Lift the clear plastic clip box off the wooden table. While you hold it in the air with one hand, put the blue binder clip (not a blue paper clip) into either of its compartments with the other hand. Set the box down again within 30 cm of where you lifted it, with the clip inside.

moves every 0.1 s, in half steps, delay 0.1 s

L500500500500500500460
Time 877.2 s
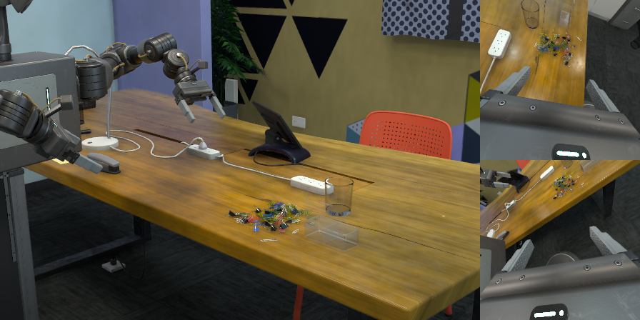C517 R414606610553559561555531422110e329593540 L476618747547567443426494432110e396584826

L503502493500502500460
L508508482500506500460
L518520462503512499460
L530534439504518500460
L539544421504524500464
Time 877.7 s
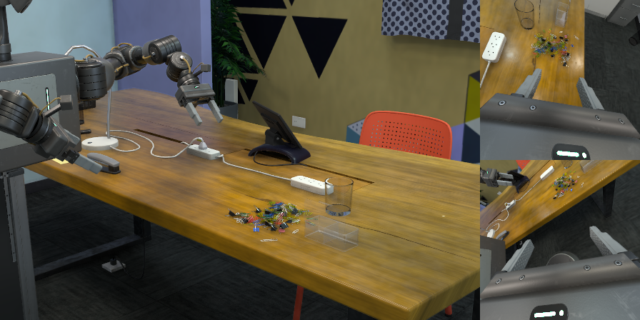C517 R414606610553559561555531422110e329593540 L478620742544568441423495437066e401585825

L542548409504526500500
L544550404506528501500
L544548404506530501500
L544550404505530498500
L543550406505528498500
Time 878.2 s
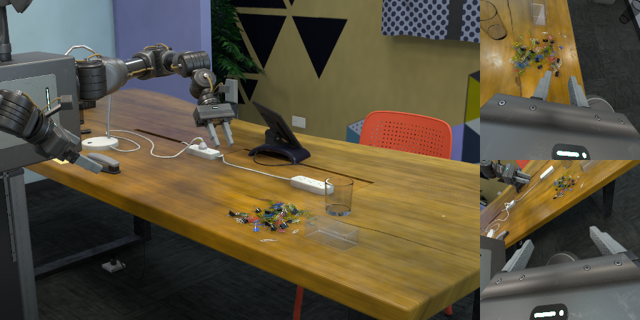C517 R414606610553559561555531422110e330593540 L489633718528571435409497458034e432584816

L543550406505528498500
L543550406504528500500
L543550406506530501500
L545550406506530501500
L544552408505528498500e581512401
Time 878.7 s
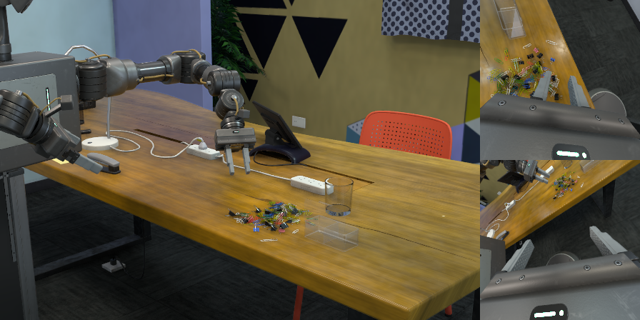C517 R414606610553559561555531422110e329593540 L501648691509575434401499485034e464586791

L541556411505526498500
L535566424503520497500
L522578442503514499500
L511570466502508501500
L505550485
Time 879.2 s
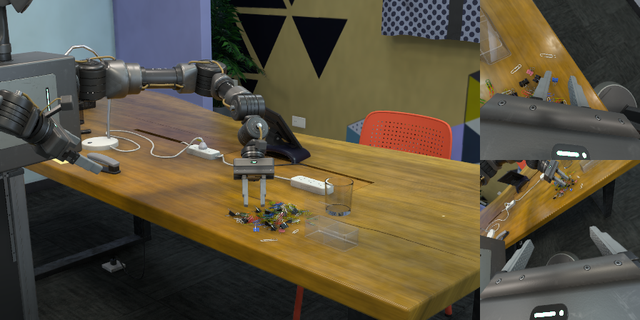C517 R414606610553559561555531422110e329593540 L508663674499577436400500502034e476591772

L503526495
L498510499
hold
hold
L502500501500498500493
L503508499499496497500
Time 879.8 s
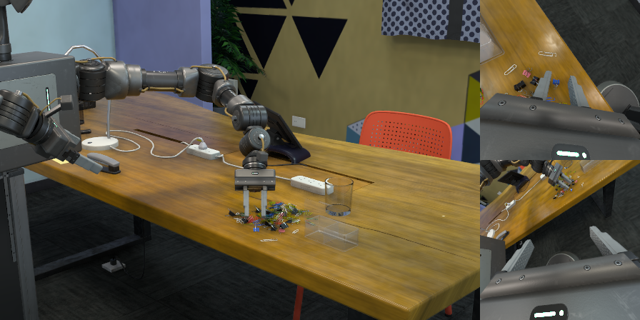C517 R414606610553559561555531422110e329593540 L508668673498577436400499502034e478594768

L501516498499494497500
L502526496500492500500
L502530496500492500500
L502528496500494500500
L501522498500496500500
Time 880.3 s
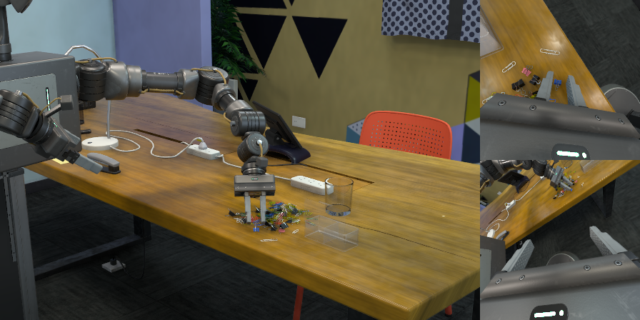C517 R414606610553559561555531422110e329593540 L509674672503576436400500496027e478597767

L500518500
L499516502
hold
hold
hold
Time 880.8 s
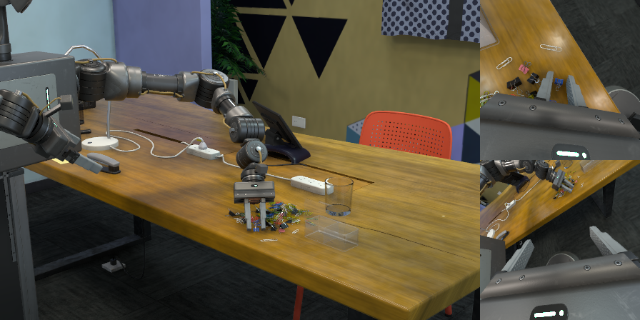C517 R414606610553559561555531422110e329593540 L509677672504576435400500495027e478598766

L500504500500500500473
hold
hold
hold
hold
hold
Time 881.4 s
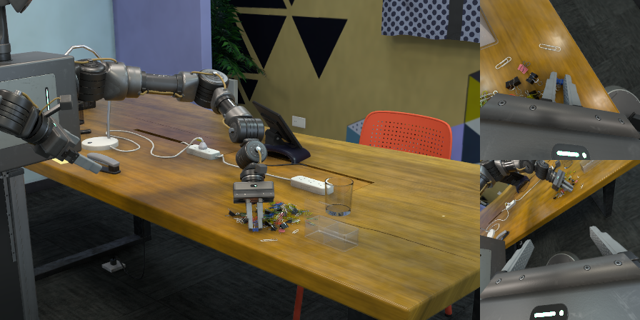C517 R414606610553559561555531422110e329593540 L509677672503576435400500495014e477598767

L503498499
L502488501
L493472506501504498500
L475456515500512500500
L455456526500522500500
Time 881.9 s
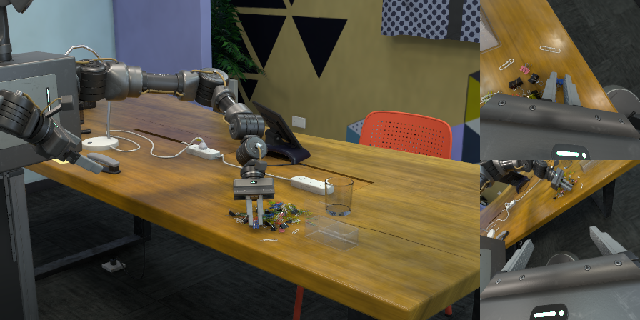C517 R414606610553559561555531422110e329593540 L508674673503576435400501497014e477597768

L440474534500530500500
L431492539500536500500
L430500543501538503500
L430500543501538503500
L428500542500538500500e486488525
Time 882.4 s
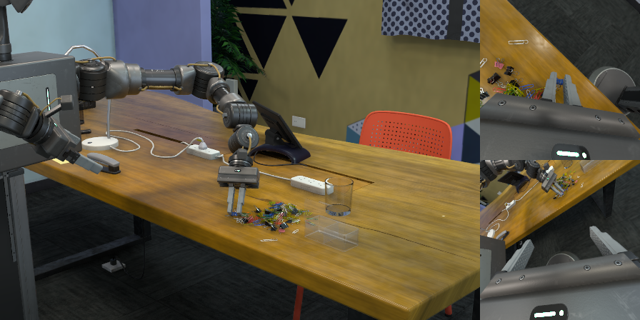C517 R414606610553559561555531422110e329593540 L492669682484576438403501525014e474593776

L430500543500536500500e487486523
L431500545499536502500
L432504543501536503500
L435512541502534501500
L451524530500526500500
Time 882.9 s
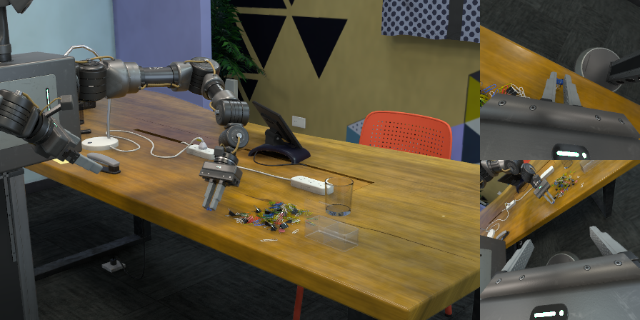C517 R414606610553559561555531422110e330593540 L475669694466576445416501554014e470591782

L475536517500514500500
L493538506
L500530500
L501516498500500500511
L500506500
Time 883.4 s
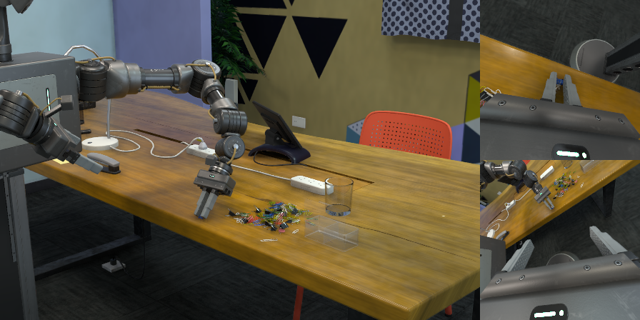C517 R414606610553559561555531422110e330593540 L470677697460576449421500562014e471593781

hold
hold
hold
hold
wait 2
L496494505
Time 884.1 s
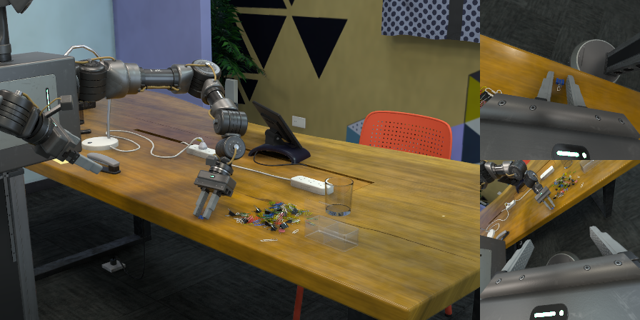C517 R414606610553559561555531422110e330593540 L470677696461576449421501562025e471593781

R501500503500500500460 L499480506504498502500
R506504511498500499460 L513454501502492501500
R513512524499498497460 L528436497500486500540
R527526546497496497460 L547444489498474499540
R541540565495494496460 L560466479498466499540
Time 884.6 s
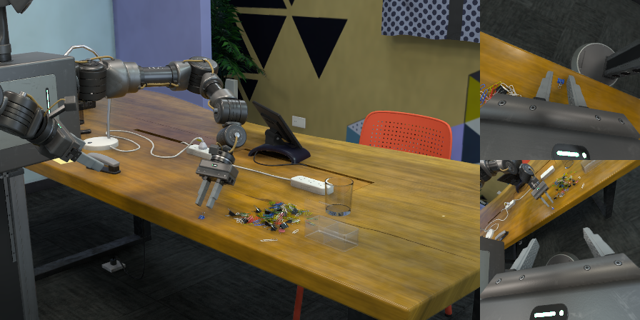C517 R417608615553558561556530423073e335594541 L475666696466577445415500553042e468590785

R551548581494492493461 L569480474497462501540
R557552588494492493500 L569486474497460501533
R556552589494492493500 L566488475498460499500
R553554590494492493500 L566488475498460499500
R554552589493492490500 L566486475498460499500
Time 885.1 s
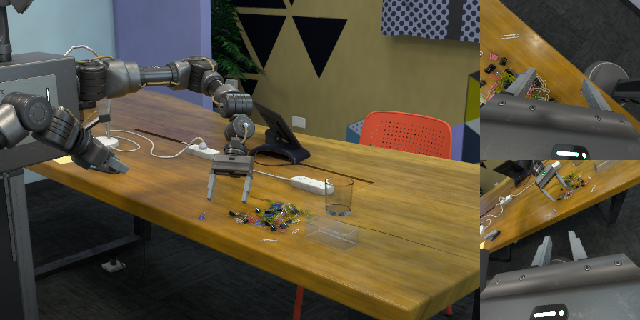C517 R430620634552559562563523426034e352601550 L491663690484576437403500525090e468590785

R556554589493492490500 L568488476498460499500e507494490
R557552588494492493500 L567488478498460499500
R556552589494492493500 L567486478496460498500
R556552589493492492500 L565486477496460498500
R556554589493492492500 L565488479498462499500
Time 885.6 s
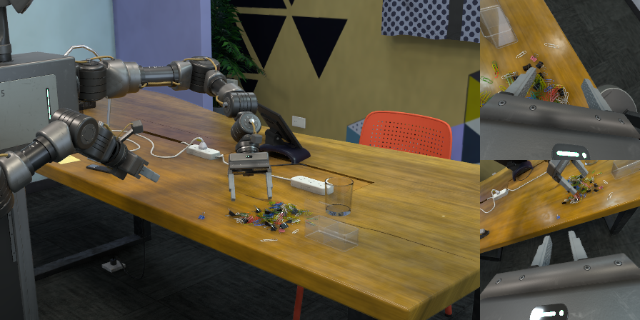C517 R444634657551559563570515430034e371611566 L508659684508574433401501489090e470589782

R557552588495494491500 L566488480498462499500
R557554588495492491500 L567486478498460499500
R557554588494492493500 L567488478498460499500
R557554588493492492500 L567490478498460499500
R555556587495494491500 L570500477498460499500
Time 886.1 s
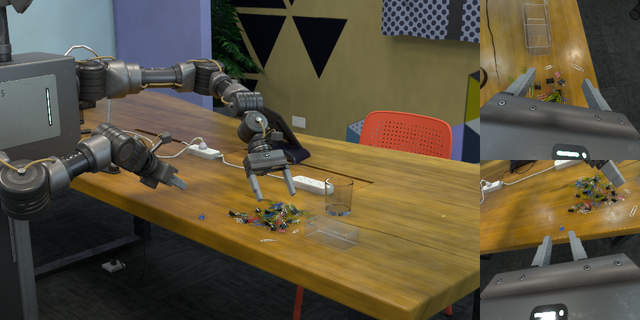C517 R459647680550559564576507435034e384617587 L525657679530573439410500456090e474590775

R553562581495494491500 L569514474498462499500
R542570566496496494500 L564538472498470499500
R533576548497496497500 L554554470498478499500
R521562527 L534552478500486500500
R512542512 L517536488
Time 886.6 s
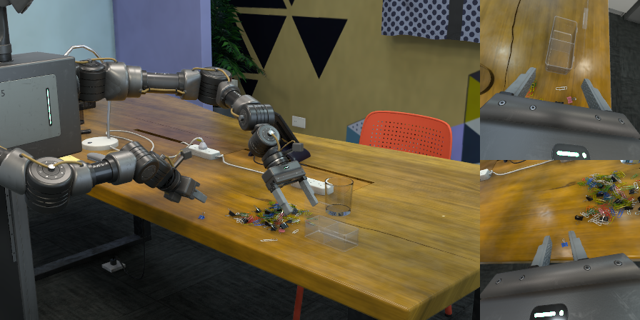C517 R470665698549559564579501439034e391622609 L541664672546572448426499433090e480595761

R504520502 L504518495
R500508500
hold
L500500500
hold
hold
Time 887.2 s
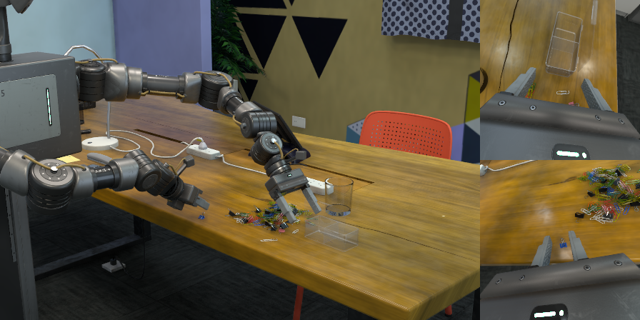C517 R471669699550559564579500439034e391624612 L543668670546572449427499432090e481597758

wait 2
R502512501498500499493 L505510494501500498500
R503524503 L513520486501502498500e506504477
R503528503500502500500 L520530481
R501528503 L523530478
R500524500 L518528480499500497500
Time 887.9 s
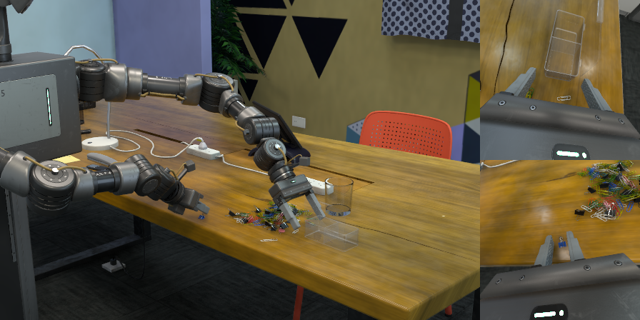C517 R472673699550559563578500438027e390626614 L546672668546572449426500433090e482599754

R500518500 L514520484
R498510499 L506510492
L501502498500500500500
R498502499 L500500500
R500500500500500500473 L500500500500500500469
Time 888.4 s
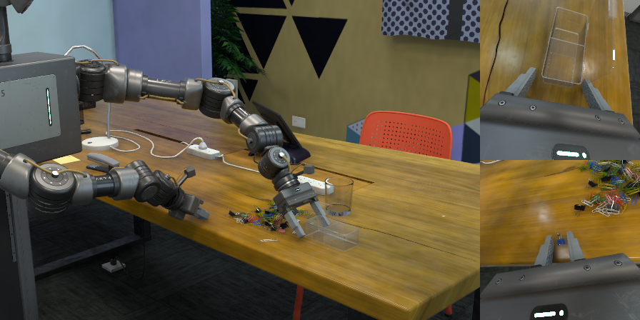C517 R472676699550559563578500438027e390628615 L548676665547572448426500433090e482602748

R500500500
hold
hold
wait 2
R500498500 L500496500
R500486500 L500488500
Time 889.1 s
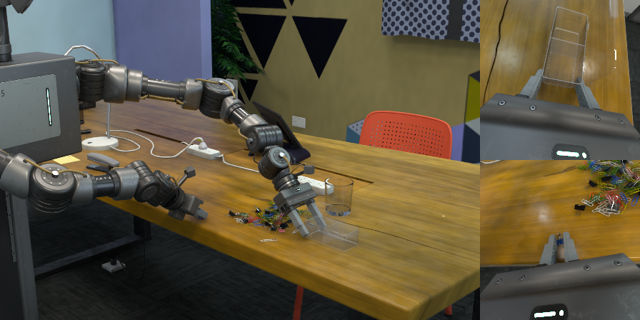C517 R472676699550559563578500438014e390628615 L548676665547572448426500433061e482602748

R498470499 L498474499
R499444493499502502500 L489456495501504498500
R497420483498504504500 L476442489501508498500
R492410459498512510500 L456442482500514496500
R491412434494518517500 L437450475501520494500
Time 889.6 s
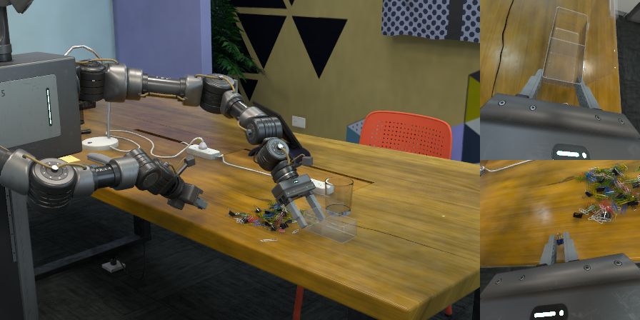C517 R472666698550560562577501437014e391623611 L546668664546572448424501435061e482598751

R489422414494524523500 L421462470502524492500
R488428406492528527500 L411470464502528490500
R485434403492528527500 L409476463502530490500
R486434401492528527500 L407478462502530490500
R484436400492528527500e503406464 L405480463502530490500e500488504
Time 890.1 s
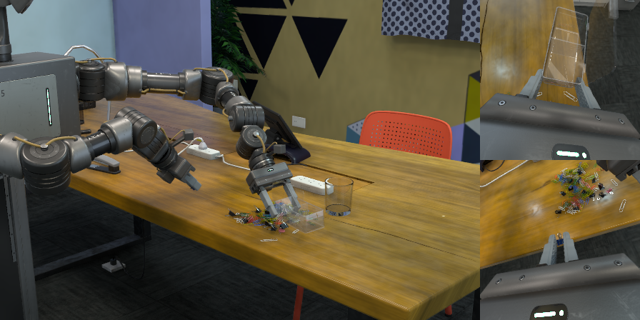C517 R468645675549574547559511420014e393603597 L524658655538569438411509455061e481594757

R483436402491530529500e501380465 L405480463500532491500
R483434402491530529500e493366468 L405480463500532491500e500496500
R483432402491530529500e486364474 L405480463502530490500e505494489
R483432402492528527500e481366485 L403478462502530490500
R482432399492528527500e476370495 L405480463502530490500
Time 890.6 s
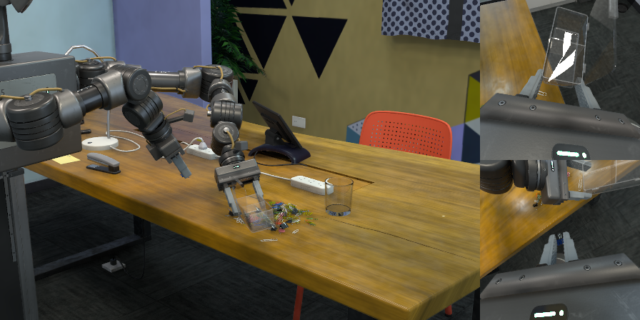C517 R464630652540586531536516408014e392578590 L502654647528567431404517478061e482592756

R482432401492528527500e474380508 L405480463502530492500
R481432403492530527500e473386521 L404480465502532492500
R477442410492530527500e475400530 L406480465502532490500
R473452415492528527500e479416536 L404480465502530490500
R464472424492528527500e486438535 L406480465502530490500
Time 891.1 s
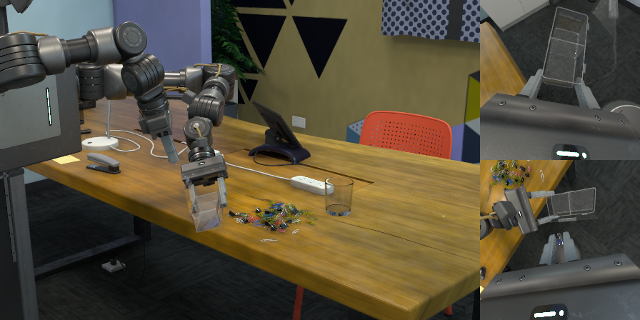C517 R459613627525595517507515401014e385548592 L478649638514567427404526505061e484590749

R457492436490528526500e488456530 L409482467502528492500
R448520450490528526500e493474519 L419484470502526492500
R442540464492528527500e497488507 L430484475501522494500
R438558476493526525500e502506492 L448490483500518496500
R440564488494524523500e501512487 L464494488499512497500
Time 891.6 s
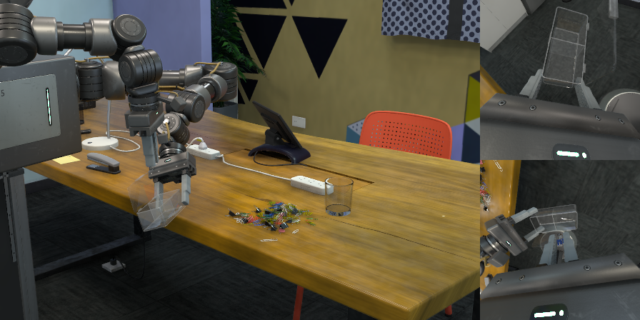C517 R448613612504600506479507402014e382538598 L456644631502567426410533528061e485587736

R453554496494516517500e502512490 L481496493
R470534499498510510500e502508492 L495496497500502500500
R485516500 L500498500
R494508499499502502500
hold
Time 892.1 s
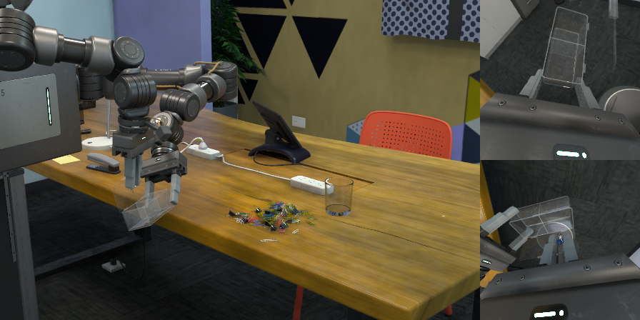C517 R437625611492600503466500406014e382540595 L451643629499567426412534533061e485586733

hold
hold
R500508500
R503520499
R505536498
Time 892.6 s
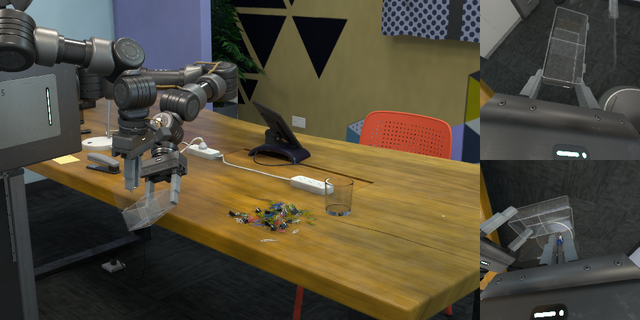C517 R437625611492600503466500406014e383541595 L451643629499567426412534533061e485586733

R508546497
R510548498
R511542496
R511536496
R509530495
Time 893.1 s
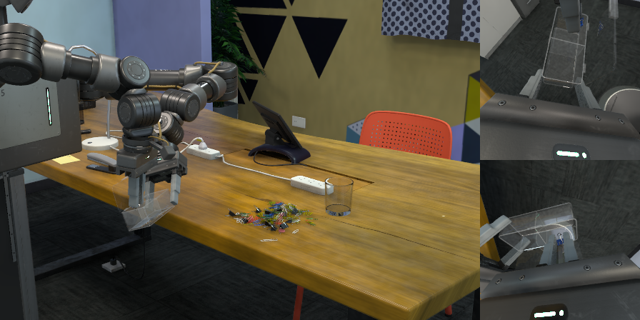C517 R440637610491600503466500406014e387549594 L451643629499567426412534533061e485586733

R508524497
R507518499501500498510
R503510499500500500507
hold
hold
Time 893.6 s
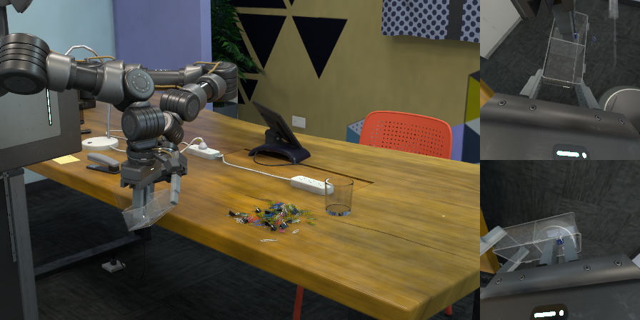C517 R441642609491600503466500406021e388552595 L451643629499567426412534533061e485586733

hold
R497490501
R492478503
R486458507
R481442507 L502500501
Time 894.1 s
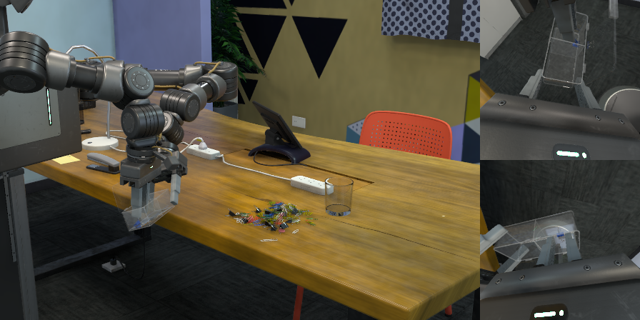C517 R441640609491600503466499406021e387551594 L451643629499567426412534533061e485586733

R486428491 L511502505499496502500
R496426474 L526504510499490502500
R518432451 L554510521497482505500
R532442435 L579516530498476508500
R536452435 L600520537498470510500
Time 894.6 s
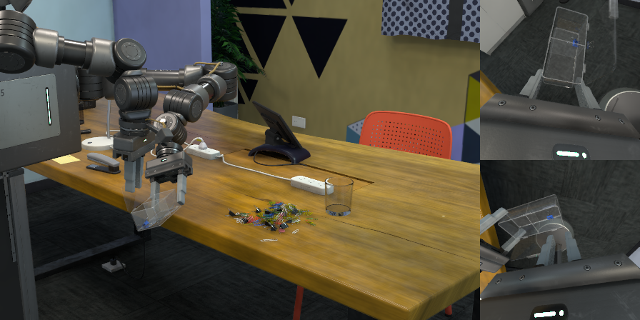C517 R439623605492600503466500406021e383541596 L456644631502567426409533527061e485587737

R532460444 L608520539497466512500
R522470457 L609522541497464512500
R513480473498500499540 L609520541497464512500
R506492487500500500540 L609522541497466512500e491502540
R503498495500500500540 L611522542497466512500
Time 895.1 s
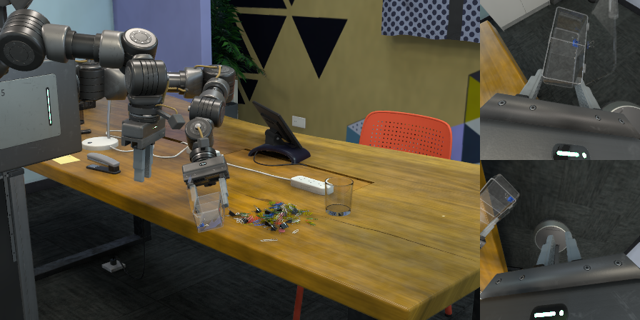C517 R446614592491600503466500406021e387541605 L484650641517567427403523498061e483592752

R500502500500500500540 L612522543498464510500
R498500499500500500540 L610522544498464510500
R498500499500500500529 L608522543497464512500
L610520544497464512500
L610522544498464510500
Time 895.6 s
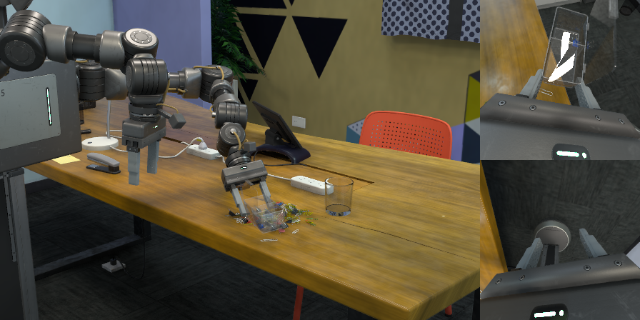C517 R446613591491600503466500406080e387542606 L515657652533568434407511465061e481593758

L608522543499464511500
L608522543497464512500
L604524541498466510500e508502473
Re497496497 L583542534498472508500e508514468
L560556523499480506500
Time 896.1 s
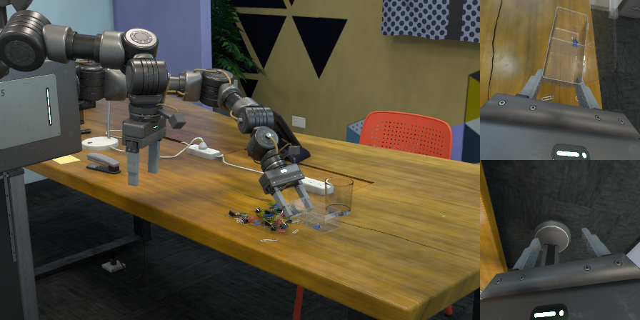C517 R447613591491600503466500406080e387542606 L540662662544571444420502440061e482595754

L530558512
L507548503
L498532499
L498522499501500498529
L498510499
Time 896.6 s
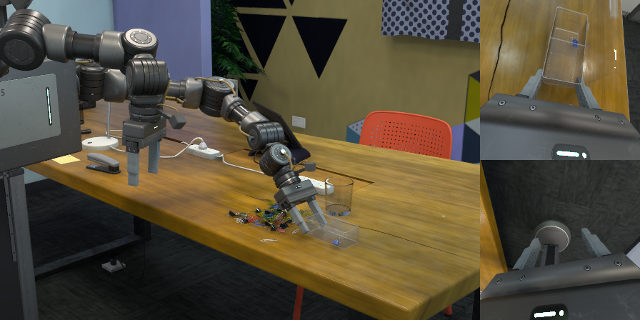C517 R447613591491600503466500406080e387541605 L549675665546572448425500434061e482601749

hold
hold
hold
hold
L500498500
L496492505
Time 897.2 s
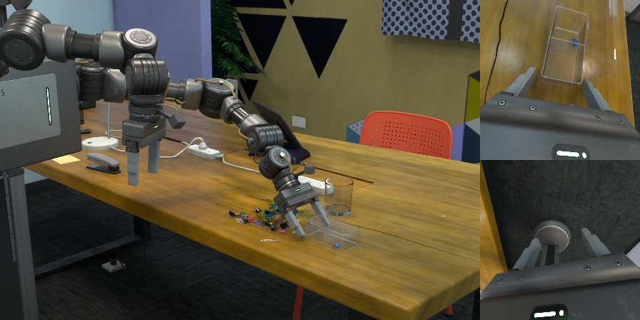C517 R447613591491600503466500406080e387541605 L548676665547572448425501434090e482602748

L490484508
L483470518
L477456527
L473438530
L474428528
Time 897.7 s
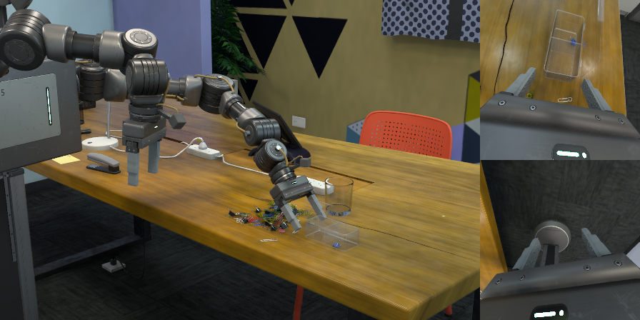C517 R447613591491600503466500406080e387541605 L545669669547572448425501433090e481597757

L477428522
L483438518
L487452514
L492468507
L497488503
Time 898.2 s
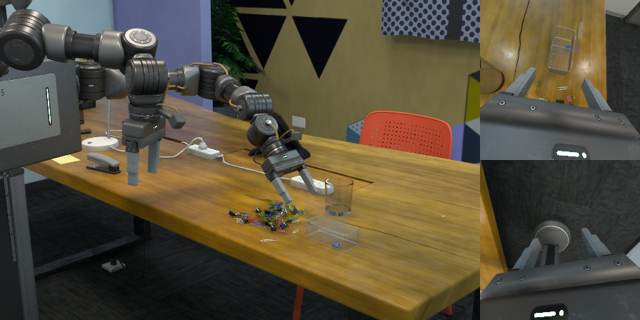C517 R446613591491600503466500406080e387541605 L540654675547572448425501433090e479591765

L500496500
hold
hold
hold
hold
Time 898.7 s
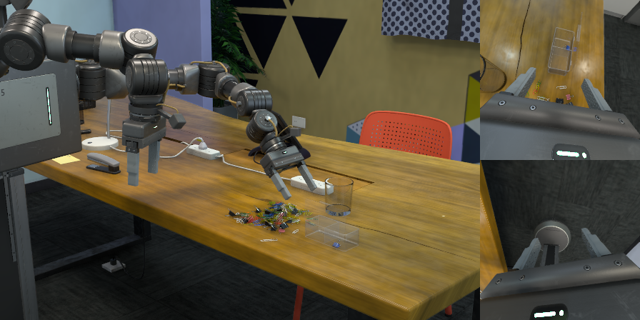C517 R447613591491600503466500406080e387541605 L540653675547572448425501434090e479590765

hold
hold
hold
hold
hold
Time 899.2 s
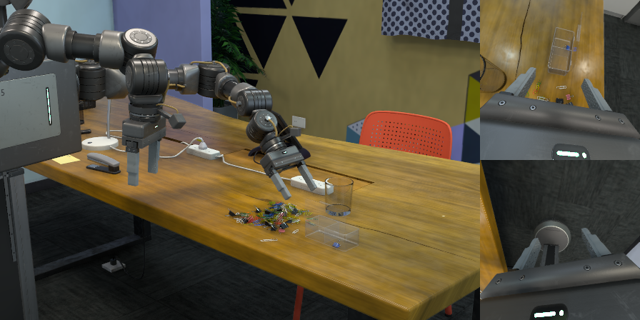C517 R447613591491600503466500406080e387541605 L540653675547572448425501434090e479590765

done
